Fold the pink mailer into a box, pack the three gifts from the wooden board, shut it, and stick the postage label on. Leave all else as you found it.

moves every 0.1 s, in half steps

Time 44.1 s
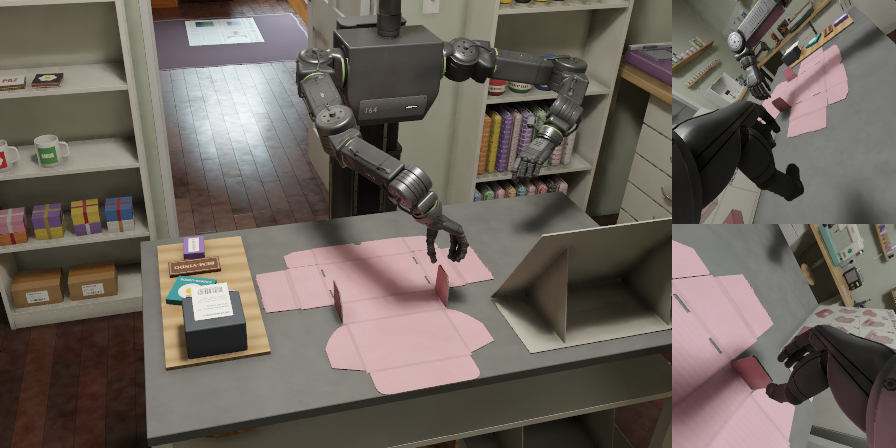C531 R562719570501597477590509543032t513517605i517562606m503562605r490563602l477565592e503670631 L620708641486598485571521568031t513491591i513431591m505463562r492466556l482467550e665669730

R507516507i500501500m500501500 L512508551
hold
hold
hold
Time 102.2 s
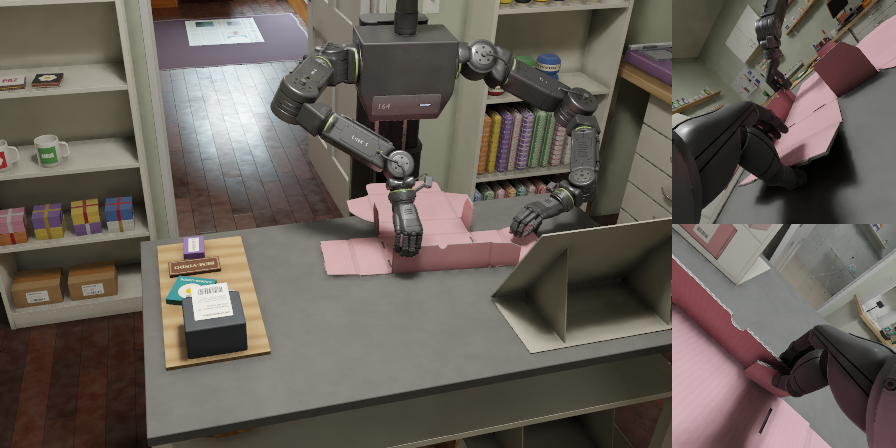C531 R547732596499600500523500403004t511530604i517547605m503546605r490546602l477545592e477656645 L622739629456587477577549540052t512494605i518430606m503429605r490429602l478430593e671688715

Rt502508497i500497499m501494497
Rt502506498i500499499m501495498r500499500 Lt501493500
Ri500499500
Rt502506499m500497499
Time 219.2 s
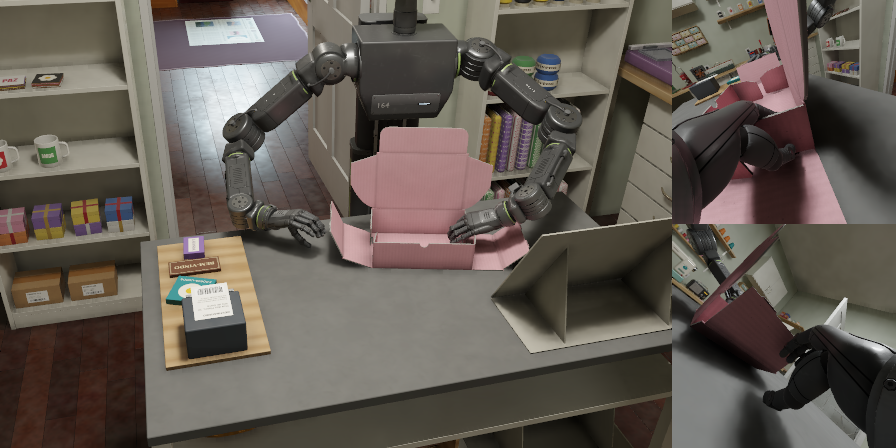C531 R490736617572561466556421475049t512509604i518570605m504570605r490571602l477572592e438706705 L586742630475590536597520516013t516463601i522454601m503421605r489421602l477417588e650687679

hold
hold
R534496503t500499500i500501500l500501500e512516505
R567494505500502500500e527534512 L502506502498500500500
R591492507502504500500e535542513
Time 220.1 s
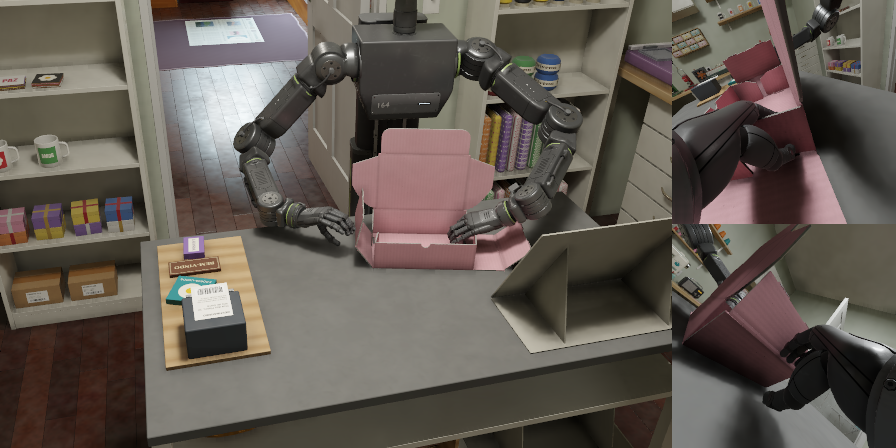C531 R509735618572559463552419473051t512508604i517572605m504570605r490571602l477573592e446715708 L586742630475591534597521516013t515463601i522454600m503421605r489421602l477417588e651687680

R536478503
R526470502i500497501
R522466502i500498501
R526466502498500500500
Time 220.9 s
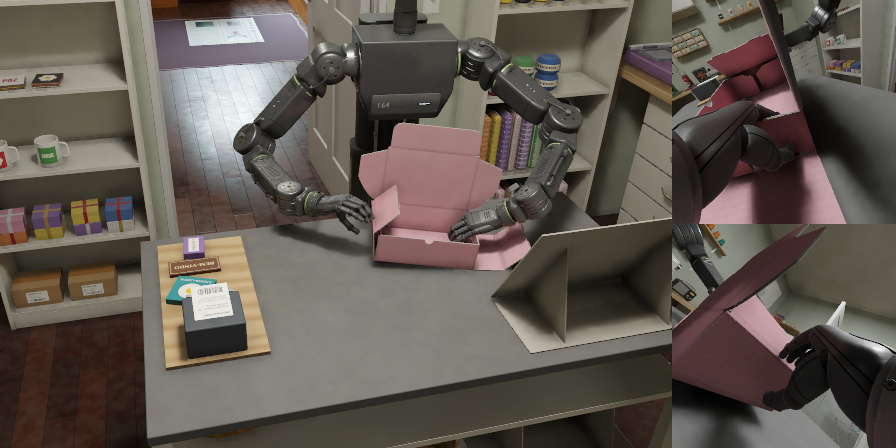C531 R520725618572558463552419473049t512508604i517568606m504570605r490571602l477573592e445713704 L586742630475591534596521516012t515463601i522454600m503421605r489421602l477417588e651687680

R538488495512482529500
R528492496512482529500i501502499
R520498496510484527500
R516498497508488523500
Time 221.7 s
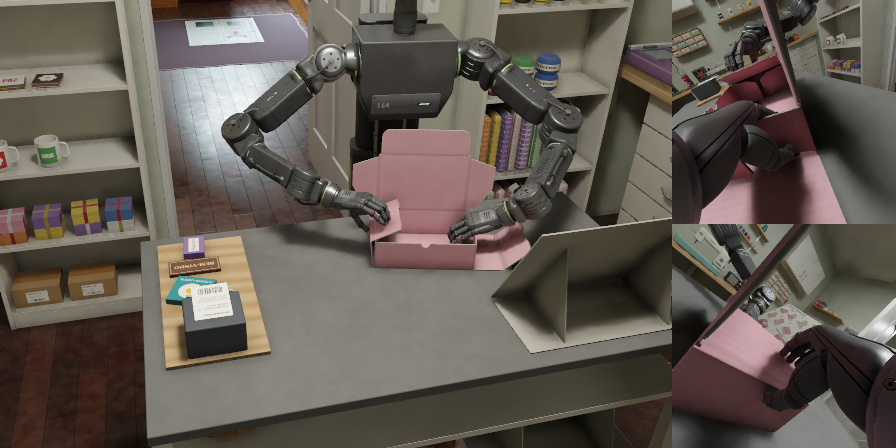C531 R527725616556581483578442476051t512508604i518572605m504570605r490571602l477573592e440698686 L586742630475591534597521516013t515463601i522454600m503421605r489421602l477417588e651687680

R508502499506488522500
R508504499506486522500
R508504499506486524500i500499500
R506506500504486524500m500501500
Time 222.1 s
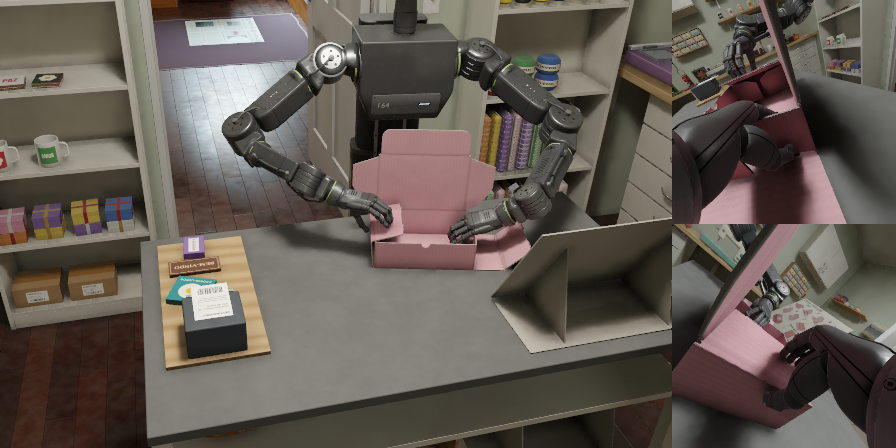C531 R528726616546588490586453481051t512508604i518571606m503570605r490571602l477573592e441695680 L586742630475591534597521516013t515463601i522454600m503421605r489421602l477417588e651687680

R506506500504488524500
R506506500504488524500
R506508500504488524500
R506508500502488524500
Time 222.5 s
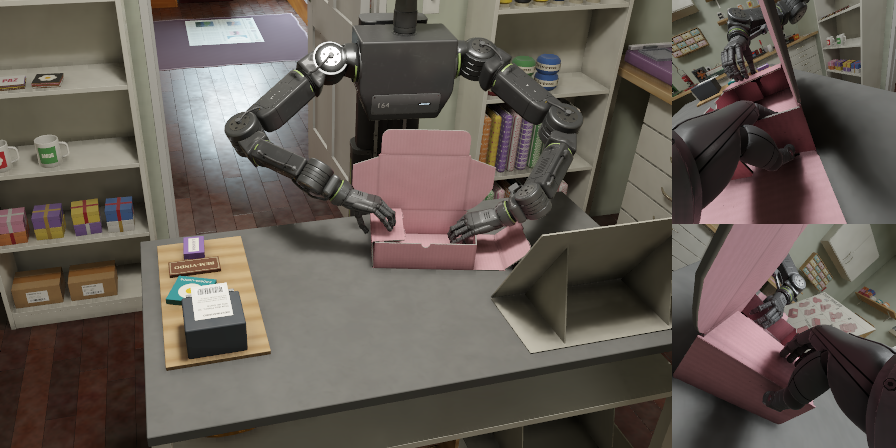C531 R529727616533594495593466486051t512508604i518571606m503572605r490571602l477573592e444693675 L586742630475591534597521516013t515463601i522454600m503421605r489421602l477417588e651687680

R506508502502486524500
R506510502502484526500m500499501
R506514502502484530500
R506516502501486532500e527484464
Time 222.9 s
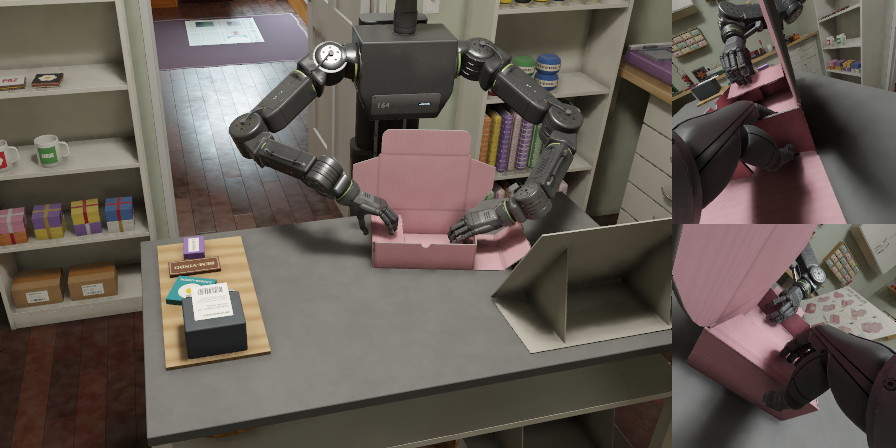C531 R529729616519598499598481495051t512508604i518571606m503572606r490571602l477573592e448692670 L586742630475591534597521516013t515463601i522454600m503421605r489421602l477417588e651687680

R508518499501490532500m500498500
R508518499500496526500
R506520500500498522500
R504522500
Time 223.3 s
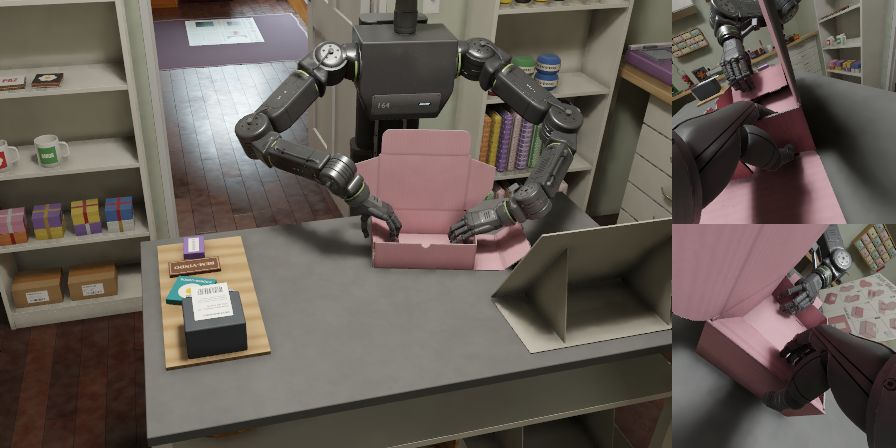C531 R530732616503600500600497499051t512508604i518571606m503571605r490571602l477573592e452690665 L586742630475591534597521516013t515463601i522454600m503421605r489421602l477417588e651687680

R502522500
R502516502
hold
hold
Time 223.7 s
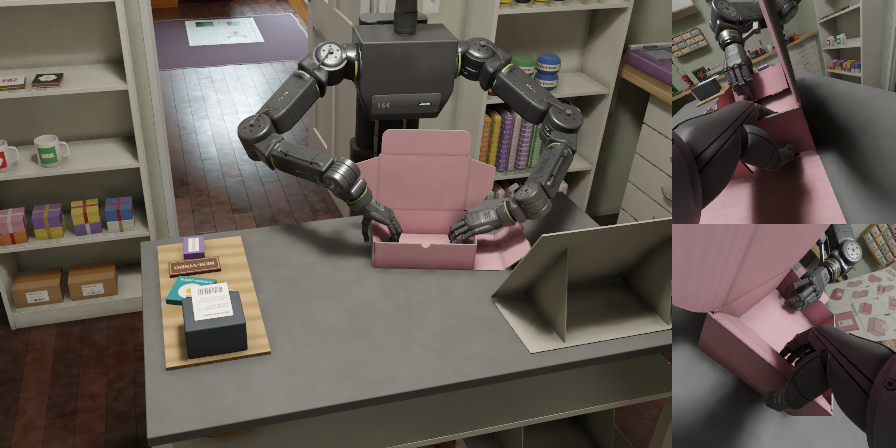C531 R530735616500600500600500499050t512508604i518571606m503570605r490571602l477573592e453690664 L586742630475591534597521516013t515463601i522454600m503421605r489421602l477417588e651687680

hold
R504510502t501504501i500501500r500497500l500497500
R506520502t501506501r500495500l500494500
R504526502
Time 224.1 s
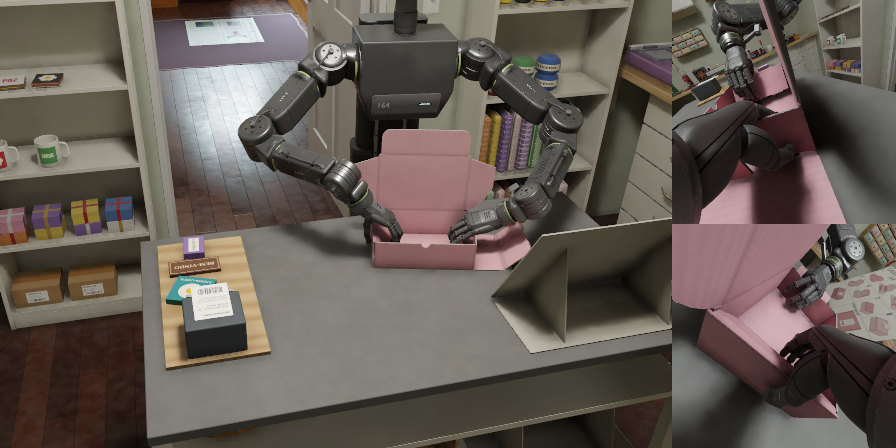C531 R531737616500600500600500499047t513512605i518572606m503570605r490568602l477569592e453691664 L586742630475591534597521516013t515463601i522454600m503421605r489421602l477417588e651687680

R498526500t500504500r500495500l500495500
R494524500t500506499i500497500m500498500r500499500l500499500
R492520501t500506499l500501500
R492514503t500507499i500495500m500497500r500499500l500500501
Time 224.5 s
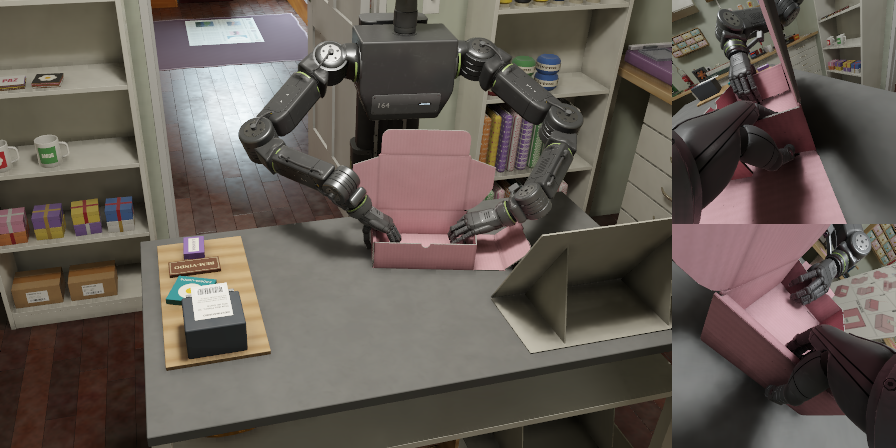C531 R530741616500600500600500499041t513516604i518569606m503569605r490566602l477567592e454693665 L586742630475591534597521516013t515463601i522454600m503421605r489421602l477417588e651687680

R492508503t500507499i500495499m500496499l500498500
R492502501t500507499i500494499m500495499r500498500l500497500
R494498500t501508498i500494499m500495499r500497500l500497500
R494496500t501508499i500494500m500494500r500497500l500497500
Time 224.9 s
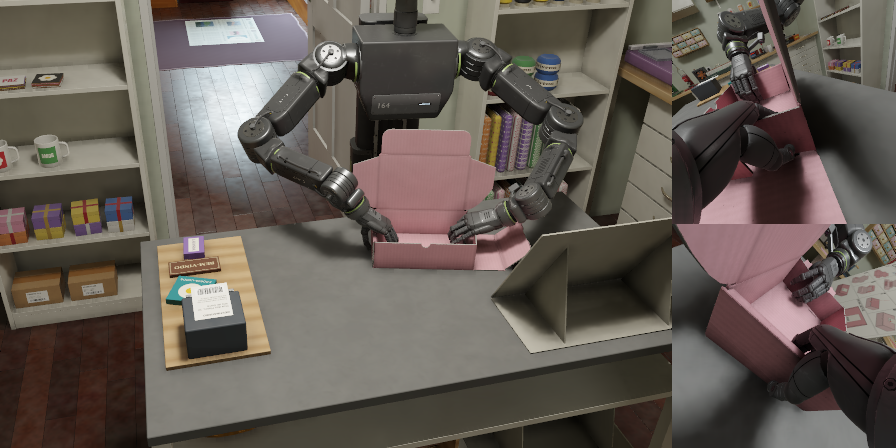C531 R529742616500600500600500499031t513521603i518565605m503565605r490564602l477564592e453693666 L586742630475591534597521516013t515463601i522454600m503421605r489421602l477417588e651687680

R494496500t501508499i500493500m500494500r500498500
R492496501t501509498i500493499m500494499r500498500l500498500
R492496503t501510498i500492499m500493499r500498500l500497500
R492496503t500511497i500491498m501493498l500497500
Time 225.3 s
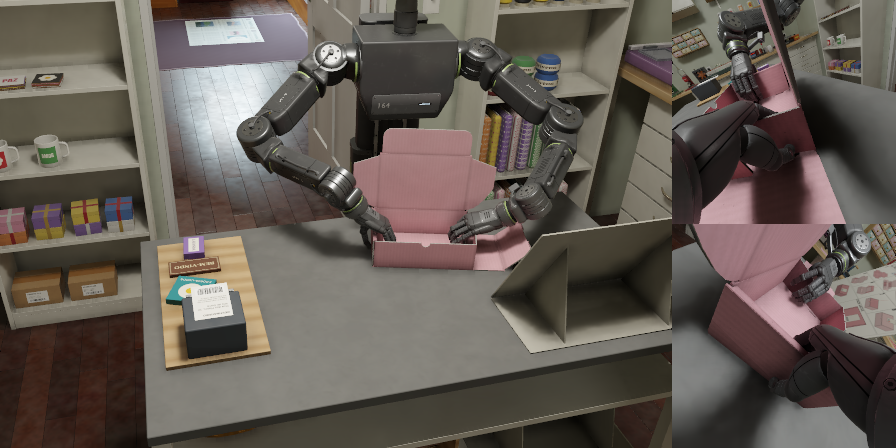C531 R528741616500600500600500499025t513525603i518563605m503563605r490562602l477561592e452692666 L586742630475591534596521516013t515463601i522454600m503421605r489421602l477417588e651687680

R492498501500502500500t500511497i500490498m501492498r500497499
R492502501t500512497i499489498m500491498l500498500
R494504500t500513496i499488498
R496504500t500515495m500490497
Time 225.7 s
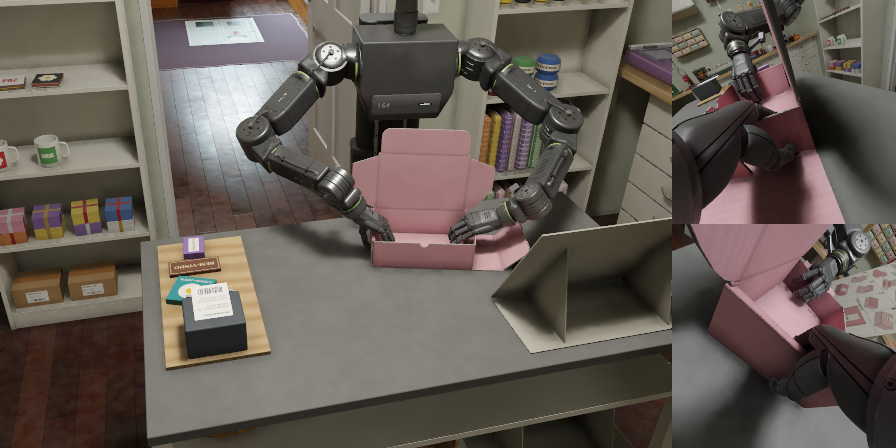C531 R527741616500600500600500498023t513526603i518562605m503562605r490561602l477558592e452692667 L586742630475591534596521516013t515463601i522454600m503421605r489421602l477417588e651687680

Rt501516494i500487497l500499500
Rt501517494i500486497m501490497
Rt501518493r500497500
hold
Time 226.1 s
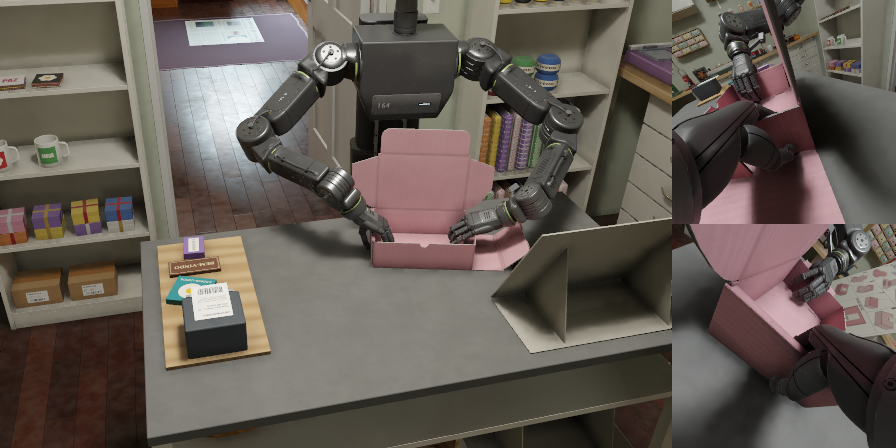C531 R527742616500600500600500498021t513527603i518560605m504560605r490560602l477558592e452693667 L586742630475591534596521516013t515463601i522454600m503421605r489421602l477417588e651687680

Rt501521492i499485496m500489497l500498500
Rt501521492i499485496m500489497r500497499
Rt502522491i499485496m500489497r500497499
Rt502523491i499485496l500498500
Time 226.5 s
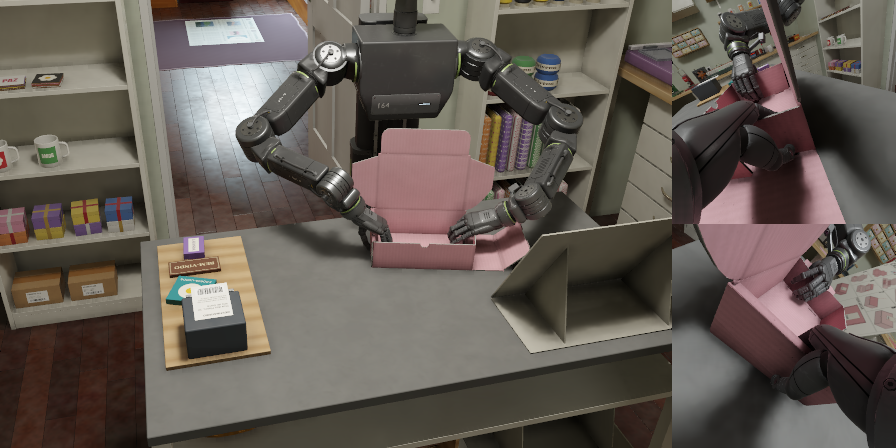C531 R526742616500600500600500498014t513530603i518556605m504556605r490557601l477556592e452692667 L586742630475591534596521516013t515463601i522454600m503421605r489421602l477417588e651687680

Rt503524490i499486496m500490497r500498500
Rt503525489i500486495m500490497l500498500
Rt503524488i500485495m500490497r500498500l500497500
Rt503522489i500486495r500498500l500497500
Rt503524487i499485494m500492497r500498500
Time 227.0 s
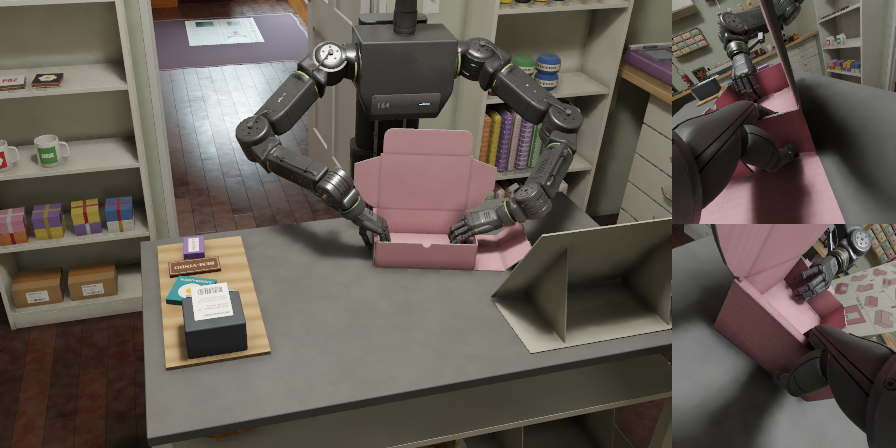C531 R526742616500600500600500498004t513535602i518551604m503551604r490555601l477552592e452692667 L586742630475591534597521515013t514463601i522454600m503421605r489421602l477417588e651687680

Rt504525486i499485494m501491497r500498500l500498500
Rt504527484i499484493m501491496r500498500l500498500
Rt505528484i499483493m501490496r500497500l501497499
Rt504524488i499486495m500492497r500498500
Rt501509496i500495498m500497499r500500499l500499500
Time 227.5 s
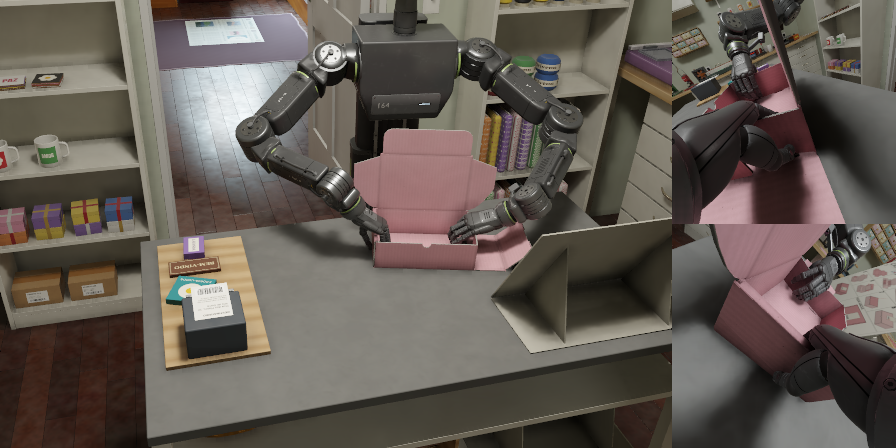C531 R526742616500600500600500498004t512534603i516551604m504551604r490552601l477551592e452692667 L586742630475591534597521515013t514463601i522454600m503421605r489421602l477417588e651687680

Rt500500499i501501500m500501500r500502500l500501500
Rt500499500i501502500m500502500r500503500l500502500
Rt500499500i501502500m500502500r500503500l500503500
Rt500499500i501502500m500503500r500503500l500504500
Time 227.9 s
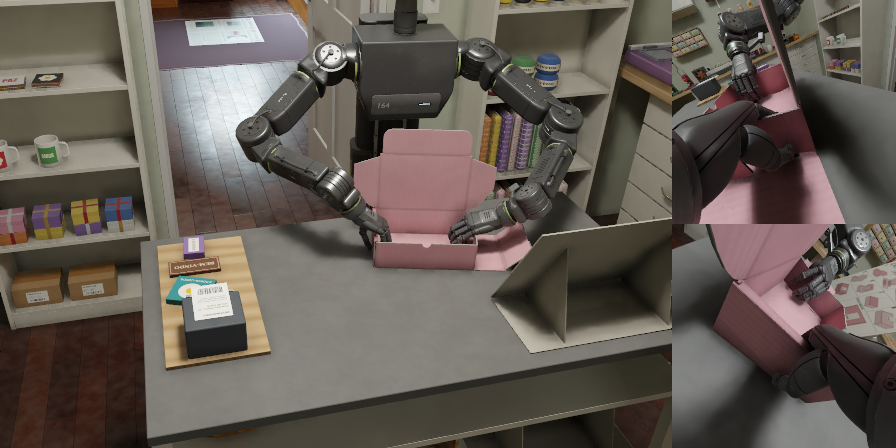C531 R526742616500600500600500498010t512531603i517553604m504553605r490555601l476553592e452692667 L586742630475591534597521516013t514463601i522454600m503421605r489421602l477417588e651687680

Rt500498500i500503500m500504500r500504500l500505500
Rt501498499i500502500m500502500r500502500
Ri500500499r500499500l500502500
Rt500495500i500499500l500503500
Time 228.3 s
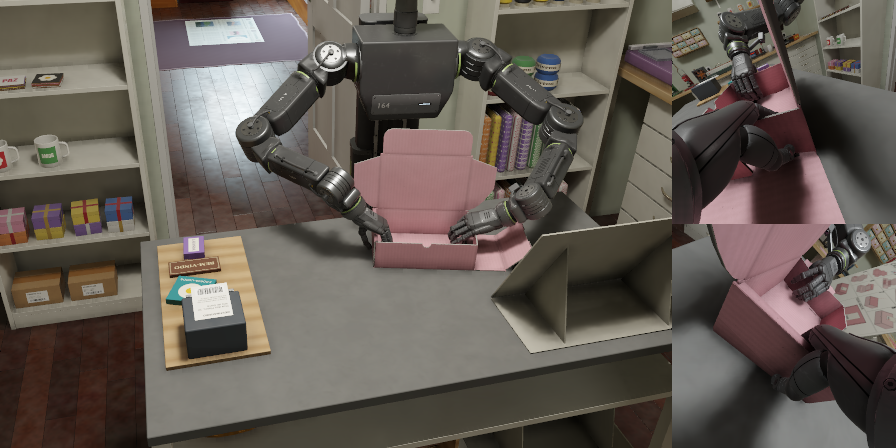C531 R527742616500600500600500498013t513529602i517555604m504556605r490557601l476558592e452692667 L586742630475591534597521516013t514463601i522454600m503421605r489421602l477417588e651687680

R500496502t500494502i500501501m500501501r500500501
R502464504t500494502i500502501
R506428505t500495502i500502501
R504400506m500501500r500501500
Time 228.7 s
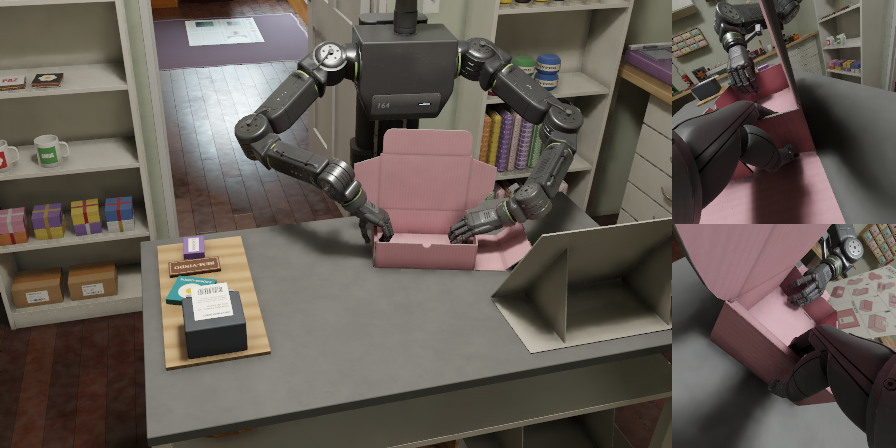C531 R527734616500600499600500498022t512522604i517557605m504557606r490557602l476560592e451691666 L586742630475591534597521516013t514463601i522454600m503421605r489421602l477417588e651687680

R498394504i500501500
R482420503
R470454504
R474492504e485486507
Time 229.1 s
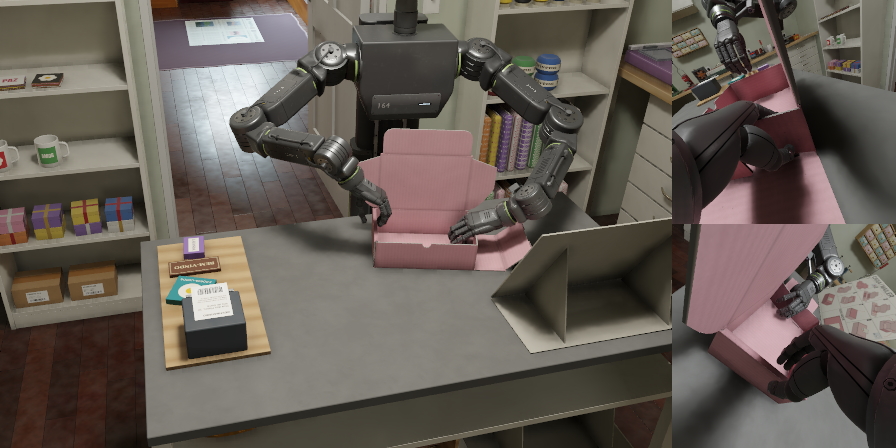C531 R524722617500600499600500498024t512521605i517557605m503558605r490558602l476560592e448685666 L586742630475591534597521516013t514463601i522454600m503421605r489421602l477417588e651687680

R486514503
R496526500
R500528502
R500524502
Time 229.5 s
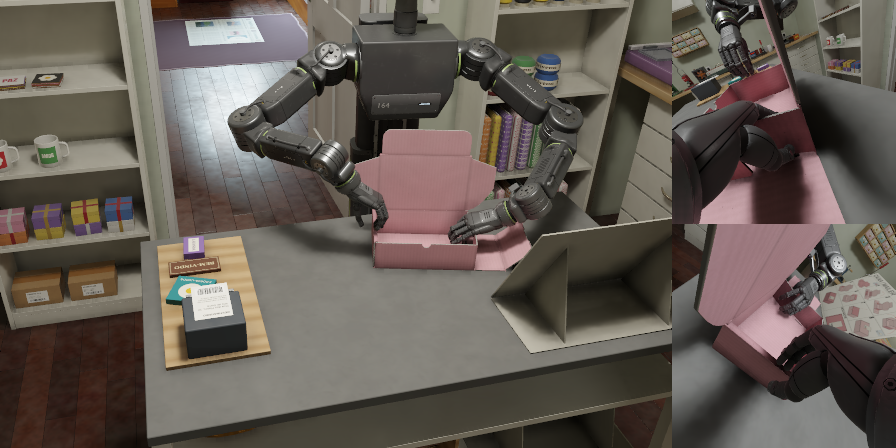C531 R523725617501600499600499498023t512521605i517556604m504557605r490558602l476560592e447685667 L586742630475591534597521516013t514463601i522454600m503421605r489421602l477417588e651687680

R500524502i500501501
R498524502
R496520502i501503502m500502501
R496494502m500503502
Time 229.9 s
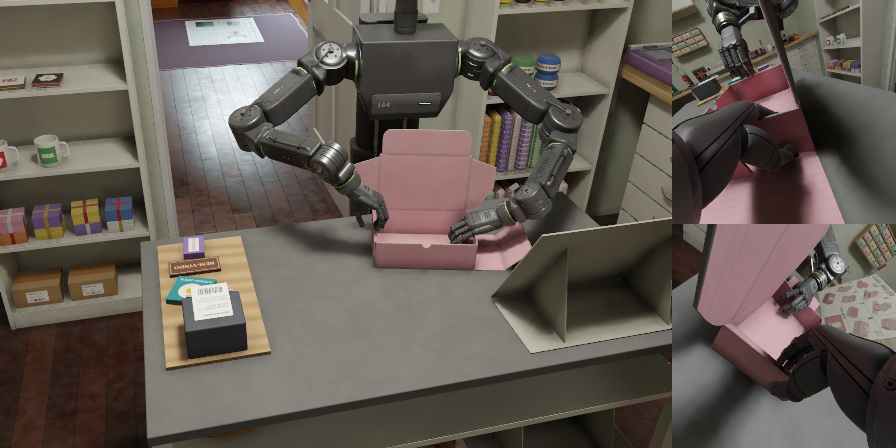C531 R523725617502600499600498498022t512521605i517556604m504556604r490558602l476560592e447686667 L586742630475591534597521516013t514463601i522454600m503421605r489421602l477417588e651687679

R496466502i501504502
R498460502m500503501
Rm500501500
Ri499499499m500499499
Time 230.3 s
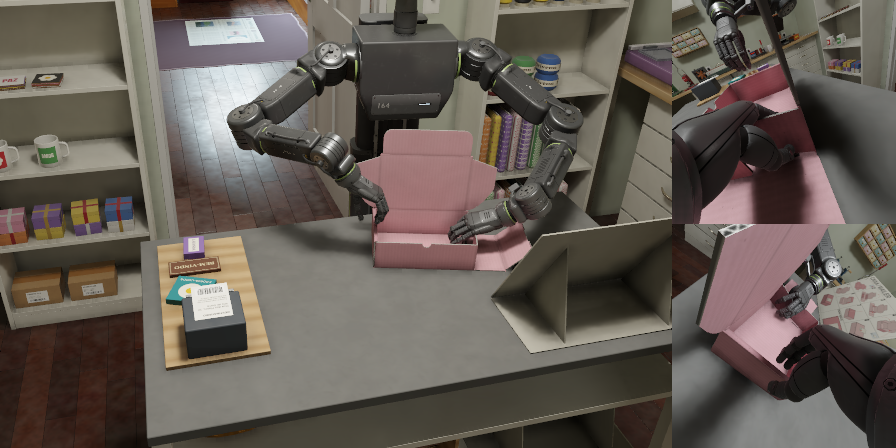C531 R523720617500600500600500498025t512521605i518559606m504559606r490558602l476560592e447684666 L586742630475591534597521516013t514463601i522454600m503421605r489421602l477417588e651687680

hold
hold
R528494498t500498500i500502500m500501500r500502500l500502500 Lt501490496i496511494
R554488496t500492500i500507500m500507500r500508500l500507500 Lt500496498i498504498
R574484494500502500500t500487500i500513500m500513500r500512500l500512500 Lt500499500i500501500m500501500r500501500
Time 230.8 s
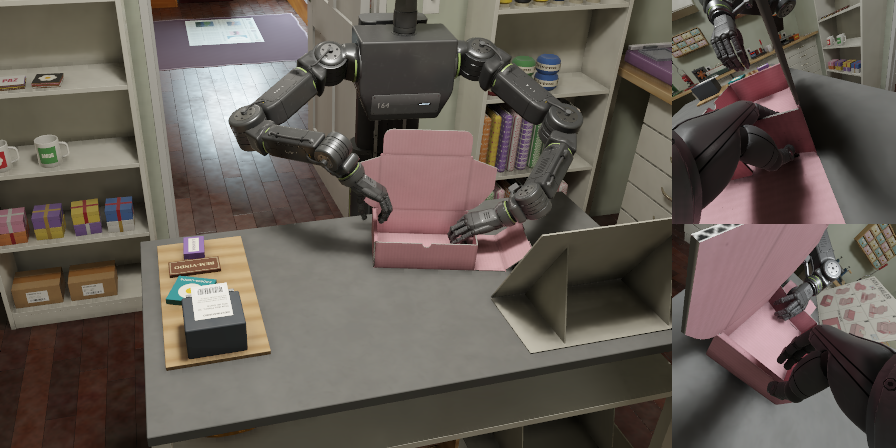C531 R526719617500600500600500498029t512519605i517560605m504560605r490560602l476562592e449684664 L586742630475591534597521516013t514463601i522454600m503421605r489421602l477417588e651687680

R578484494t500483500i500516500m500517500r500516500l501513500 Lt500499500m500502500r500502500
R578490494t500482500i500517500m500518500r500516500l501513498 Li500501500m500504500r500504500
R576496494500502500500t500482499i500517500m500518500r500515500l501512496 L498500504498502498500m500504500r500504500
R568510494t501486498m500514499r500513500l500512494 L498480502491504491500t500502500i500498500m500505500r500504500e508476495
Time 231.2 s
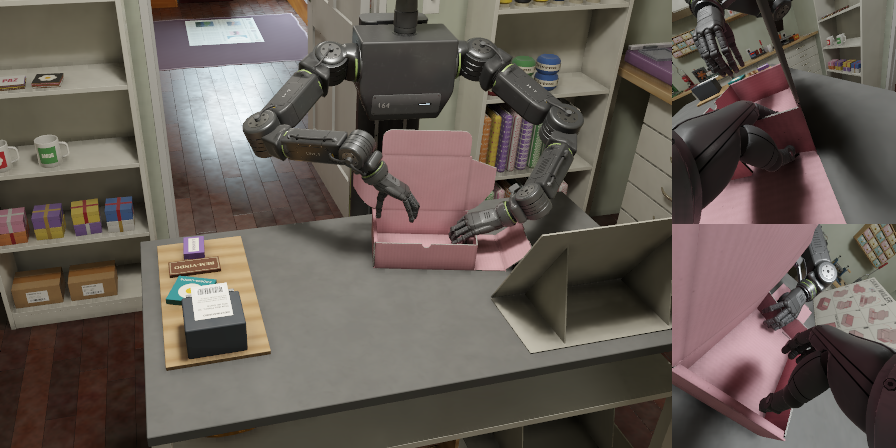C531 R540718615500600500600500497071t512498605i517582606m503581606r490580602l477579590e459685658 L586742630475591534597521515013t514464602i522453601m503425605r490424602l477417588e651687680

R558522495i500508498r500508500 L498456498481506484500i499498501m500505500r500504500
R546540496498502500500i500503499m500503500r500506500l499505497 L500436494474508480500t500502500m500505500r500505500l500501501
R534554499 L498430494470510478500m500504500r500505500l500502501
R524568500498502500500t500499500e522524502 L500428494470510478500m500504500r500505500l500503501
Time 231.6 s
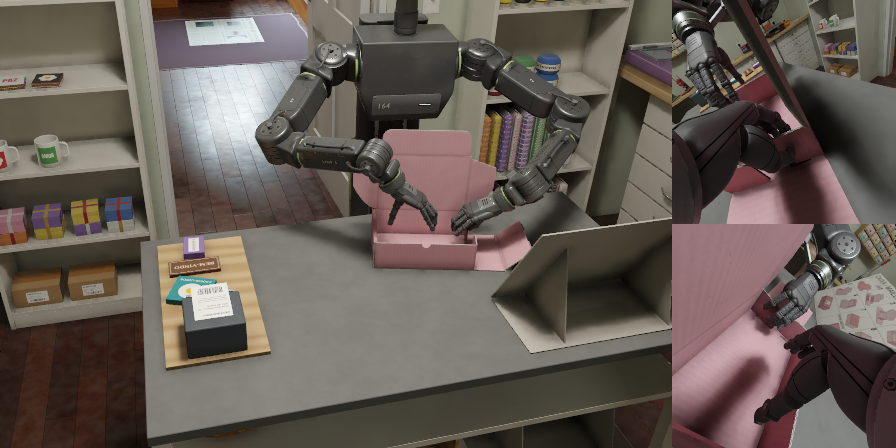C531 R549724614499600500600501496081t513490603i517588605m503589605r490590602l477585587e466688655 L587734628486597522599512509013t514467602i522451602m503431605r490430602l477419589e655679679

R516574501 L498430494470510478500m500504500r500505500l500503501
R512576499498504498500 L499430492470508478500m500505500r500504500l500503501
R508572501 L497434492472508480500t500507501i500495501m500505500r500504500l500504502
R504550502 L498454496481506486500t499512502i499492502m500505500r500504500
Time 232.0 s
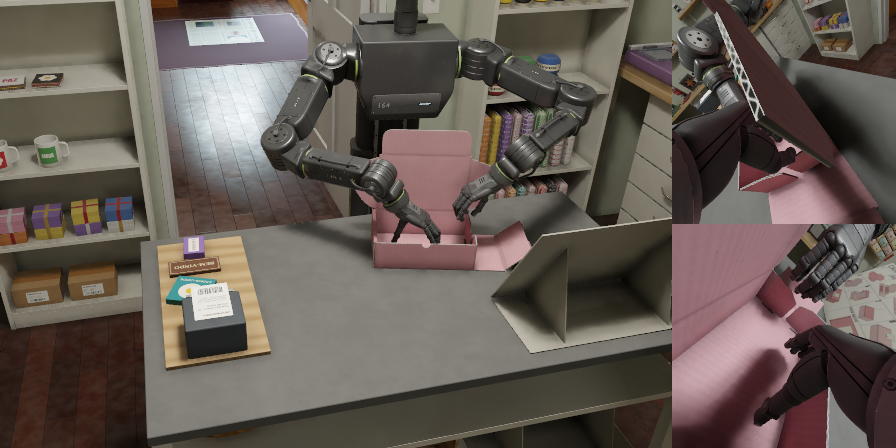C531 R552737613500600500600500494081t513489603i517589604m503589605r490590602l477585587e469693656 L587722626500600504600500502012t514468602i521450602m503436605r490435602l477422591e657670679

L498476498t499512502i498491503r500504500l500504501
R500508502500500500500 L500492500t499509502i497494502
Li497496501l500503500
Ll500504500
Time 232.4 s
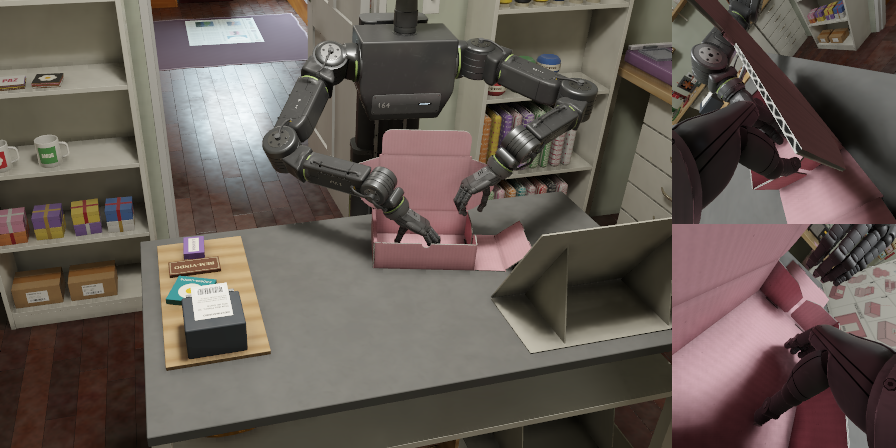C531 R552740613500600500600500494081t513489603i517589604m503589605r490590602l477585587e469695657 L587719626503600500600497501028t513480604i519441605m503439605r490439602l477427592e657668679

Lt500502500l499503500
Lt500501500l499504500
R498496502 L498500504l500504500
Ll500505500
L500498504l500505500
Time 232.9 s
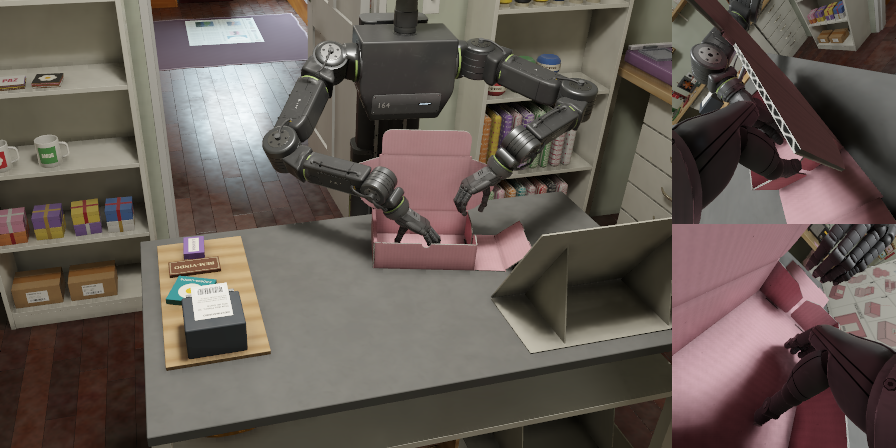C531 R552740613500600500600500494081t513489603i517589604m503589605r490590602l477585587e469695657 L587719626503600500600497501030t512482605i518440605m503439605r490439602l477434592e657668679

R498498502 L500498504
hold
hold
L530486494497494514500t500506500i500494500m500494500r500494500l500495500
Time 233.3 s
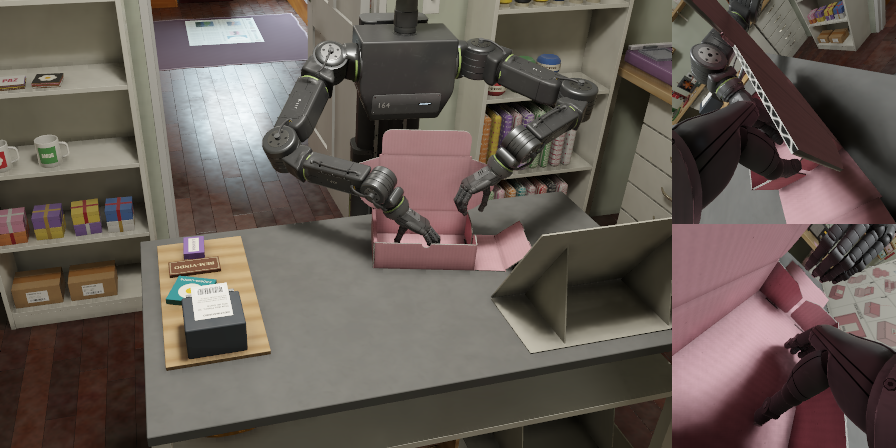C531 R552740613500600500600500494081t513489603i517589604m503589605r490590602l477585587e469695657 L587719626503600500600497501030t512482605i518440605m503439605r490439602l476437592e657668679

L559474485494488529500t500512500i500488500m500489500r500489500l500489500e536510543
L583464481491484541500t500516500i500484500m500484500r500484500l501487499e547512560
L591464481491484543500t500518500i500482500m500483500r500484500l501487497
L593468478491484543500m500487500r500487500
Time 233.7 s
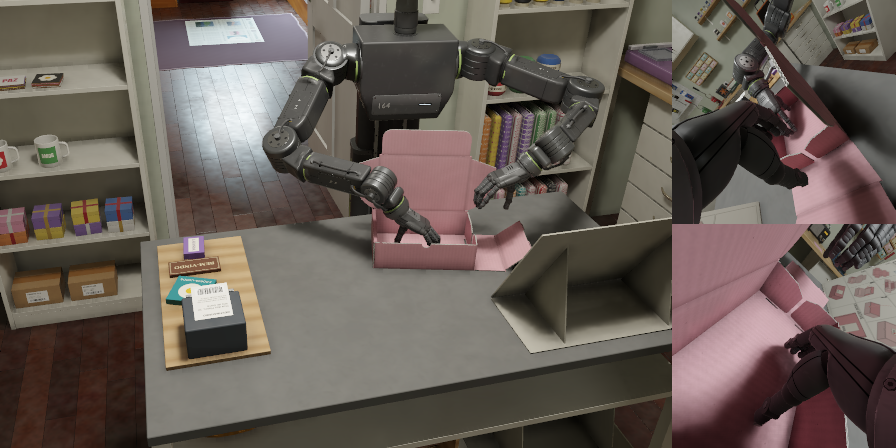C531 R552740613500600500600500494081t513489603i517589604m503589605r490590602l477585587e469695657 L600713622480598495597520509067t512500605i518420605m503421606r490421603l477421590e664670688

L591476479491482543500l500493497
R498500502 L587496481491482543500
L581516485492482545500
L567540490492482545500
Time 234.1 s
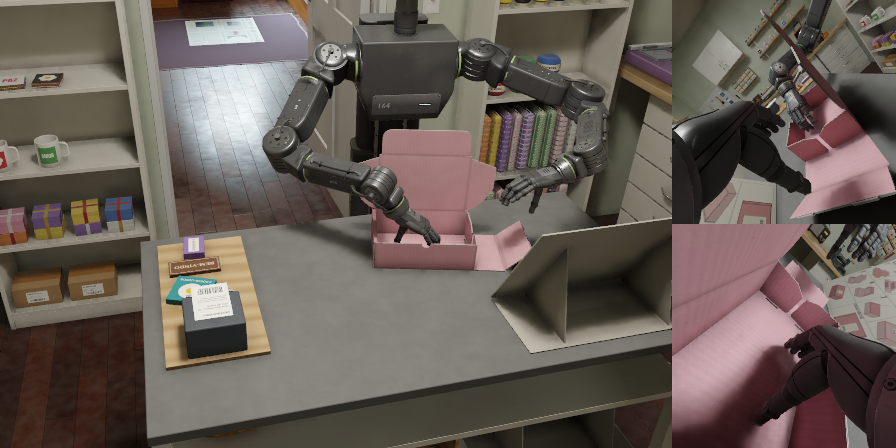C531 R552740613500600500600500494081t513489603i517589604m503589605r490590602l477585587e469695657 L614712618456589487587546518076t512505605i518417605m503416605r490416603l477416588e668675697

L552558496491482543500
L538570501491482543500e482580522
L530570504491484541500e473588518
L518550505494488529500e475568512
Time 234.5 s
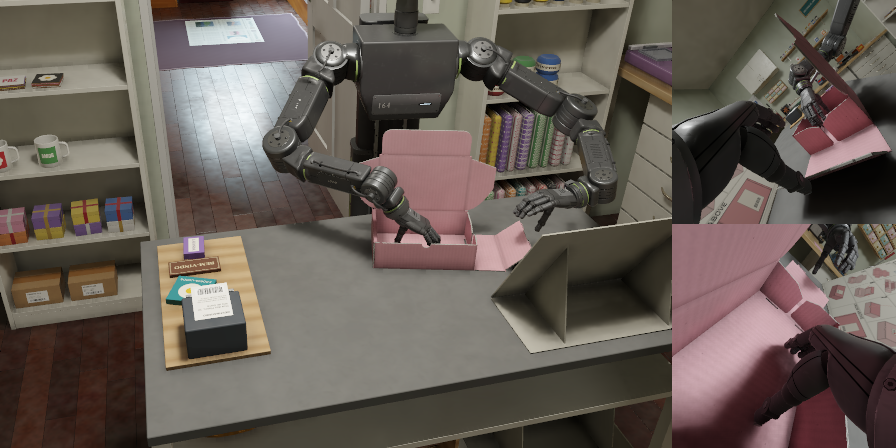C531 R552740613500600500600500494081t513489603i517589604m503589605r490590602l477585587e469695657 L621723618437574478571567523076t512505605i518417605m503416605r490416603l477416588e666688701

L508526503
hold
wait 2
L498498502
hold
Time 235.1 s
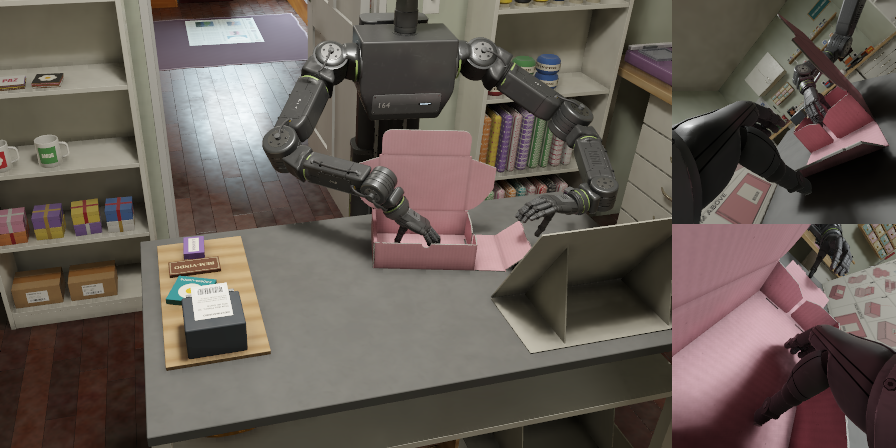C531 R552740613500600500600500494081t513489603i517589604m503589605r490590602l477585587e469695657 L622725618435572477568570524076t512505605i518417605m503416605r490416603l477416588e665692702

hold
L496496502
hold
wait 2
R498508502 L468532501e479532492
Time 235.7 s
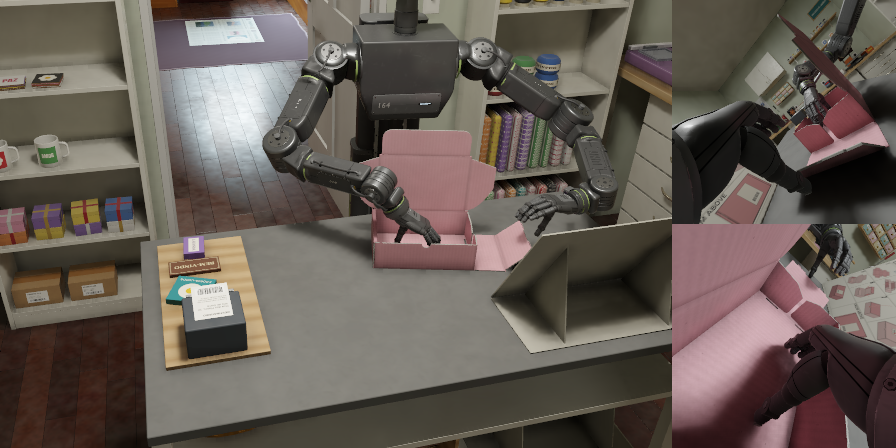C531 R552740613500600500600500494081t513489603i517589604m503589605r490590602l477585587e469695657 L621725618435572477568570524076t512505605i518417605m503416605r490416603l477416588e665692702

R496518502 L440560499e461558491
R496526500500502500500 L430562498e457564491
R496526500 L438538499500500500500e465550495
L446516500
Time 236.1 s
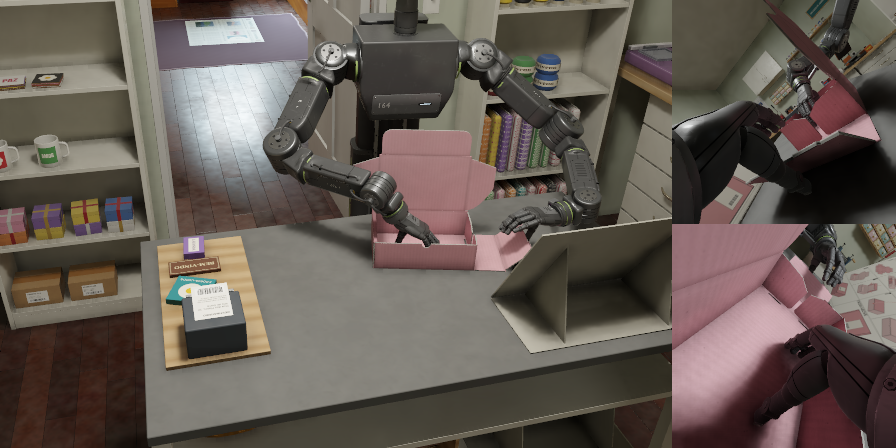C531 R552743613500600500600500493081t513489603i517589604m504589605r490590602l477585587e470696657 L611734617434572477568570524076t512505605i518417605m503416605r490416603l477416588e659701701

R496512502 L450508500
Rm500500501 L454504500498498504500
Rm500500501 L460498499499496508500
L472486500497494510500
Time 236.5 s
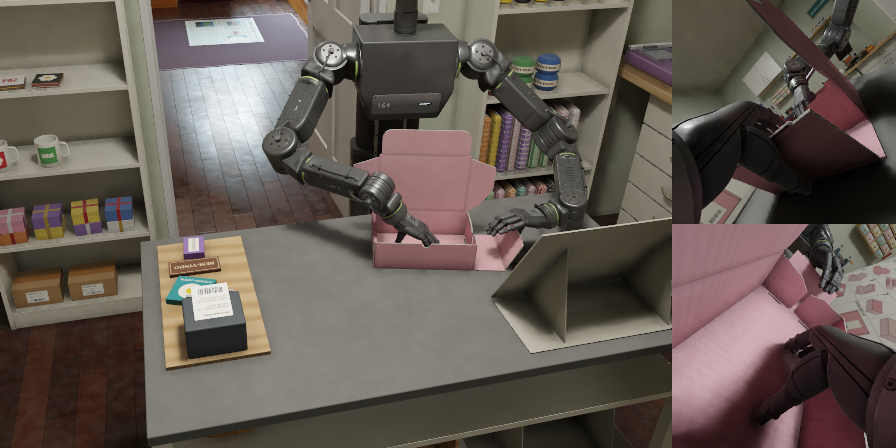C531 R552744613502600499600498493081t513489603i517589604m504590604r490590602l477585587e469697658 L603735617433570476566571524076t512505605i518417605m503416605r490416603l477416588e656704702

L486474501495494510500t501501500
L492466503495494510500e495514516
L490460503495494512500t502498500
Rm499500502 L484456503495494512500t502496500
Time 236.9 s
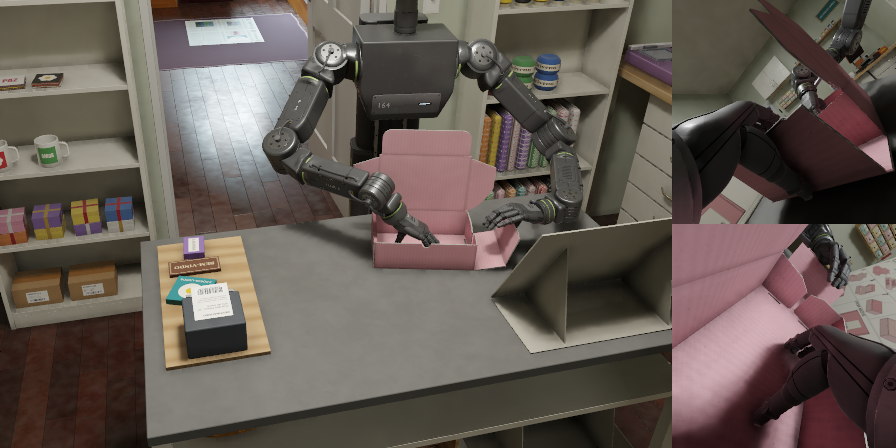C531 R552744613502600499600498493081t513489603i517589604m504590605r490590602l477585587e469697658 L601730617430565472561576524080t511509604i518417605m503416605r490416603l477416588e656706704

Rt499501500 L478450504493492515500t502495501
L472448502493490517500t503494501e490522519
L464452505493490517500
Rm498500501 L456456504493492515500t503494502
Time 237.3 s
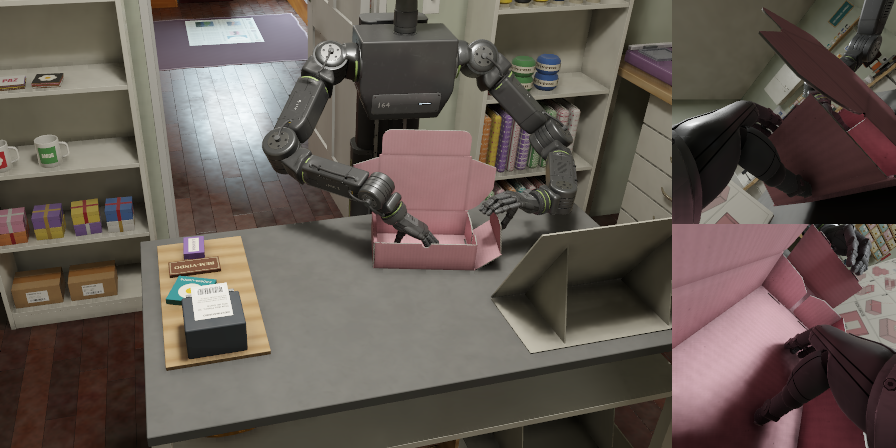C531 R551744613502600499600498493081t513490603i517589604m504590605r490590602l477585587e469697658 L597721617426558466553581524077t512506604i518417605m503416605r490416603l477416588e655709708

L450462504495494512500
L444470503497496508500
L444478503t502496501
L458488501
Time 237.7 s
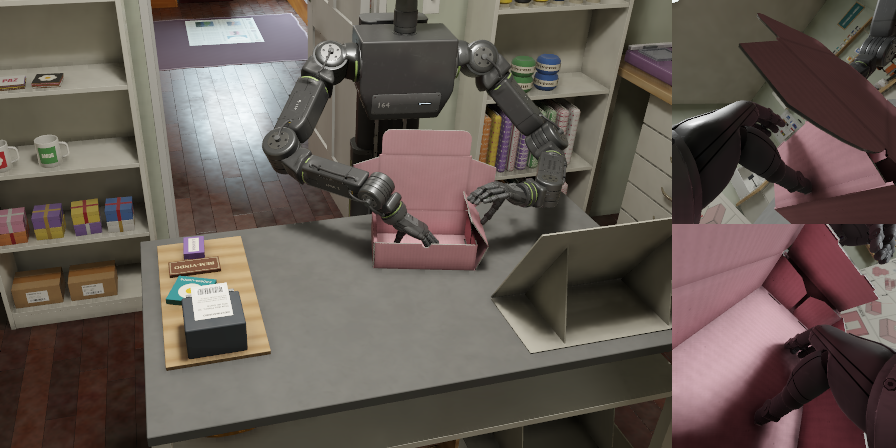C531 R551744613502600499600498494081t512490603i517589604m503590605r490590602l477586587e469697658 L588715618424553462548585524075t513504605i518417605m503416605r490416603l477416588e653711708

L482494499
L526494496
L563490491
Rt501500500 L592490491500500500500t501499500
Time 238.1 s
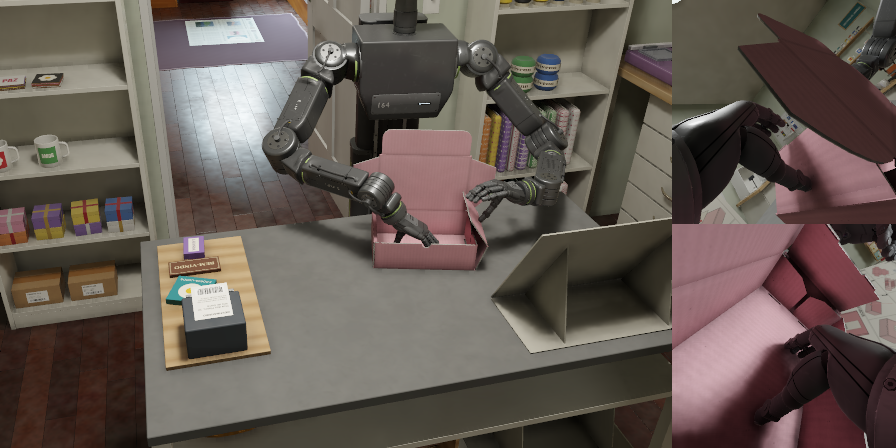C531 R551744613502600499600498494081t512490603i517589604m503590605r490590602l477586587e469697658 L590714617424553462548585524074t514503605i518417605m503416605r490416603l477416588e654711708

L602498494502502498500t500500499
L606514495503504494500t500501500
Rt500500499 L604534496503506492500t499503500
L594554496505506490500
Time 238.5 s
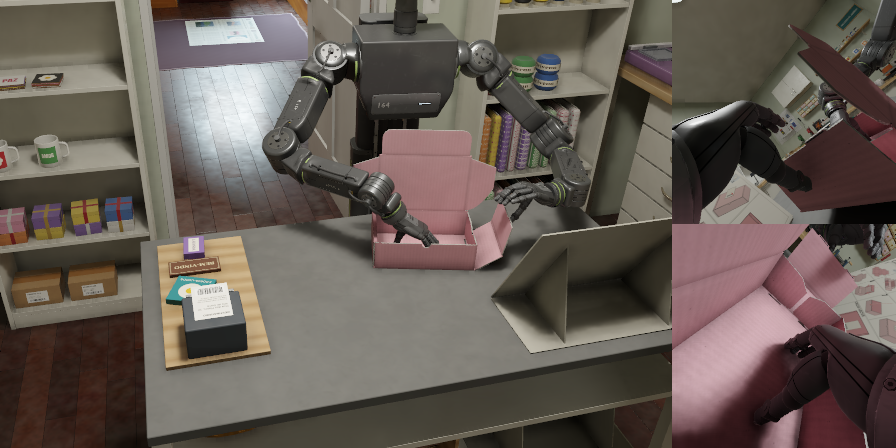C531 R551744613502600499600498494081t513490603i517589604m503590605r490590602l477587587e469697658 L608715616425555464550583524075t514504605i518417605m503416605r490416603l477416588e656708708

Rt500501500m498499501 L578564498505506490500
Rt500500501 L550550500
Rm498499500 L524528500
hold
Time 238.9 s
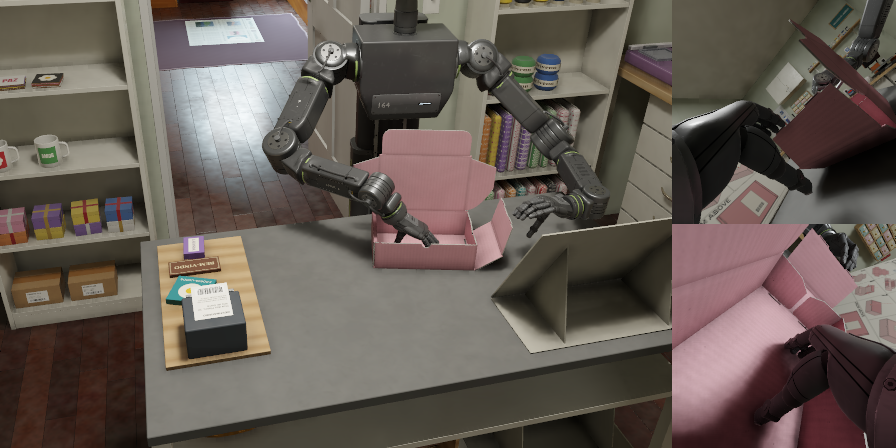C531 R552744613502600499600498494081t513490603i517589604m503590605r490590602l477587586e469697658 L618724616426559467554581524076t513505605i518417605m503416605r490416603l477416588e656707705

hold
Rt500499500
hold
Rm499499502
L500500500
L500502498
Rm499500501
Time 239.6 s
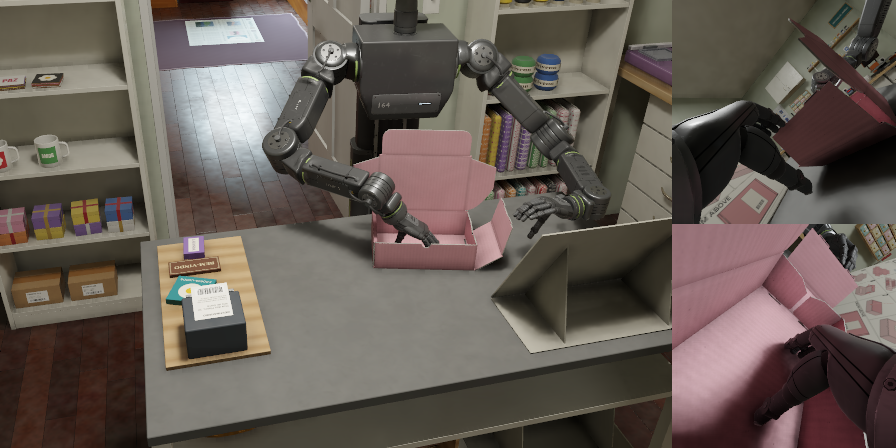C531 R552744613502600499600498494081t513490603i517589604m503590605r490590602l477587586e469697658 L618725616427560467554580524076t513505605i518417605m503416605r490416603l477416588e656707705

hold
hold
L498510500502500498500t499499500i500504500m500502500r500501500
L498522498t499493500i500509500m500508500r500507500l500504502
